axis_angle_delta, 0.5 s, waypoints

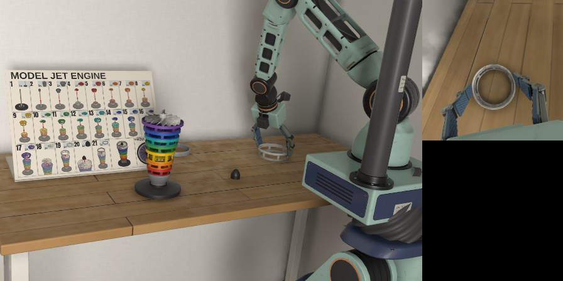R 546 -79 794, 24 -45 -86, -89 -46 0, 106. Base. Camera -768 911 1300, 83 -47 -30, -46 -88 10

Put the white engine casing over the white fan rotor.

position: -0.1 0.4 2.5; rotation: 0.04 0.13 0.99 0.4; gripper: 9.6
base: 0.0 0.0 0.0
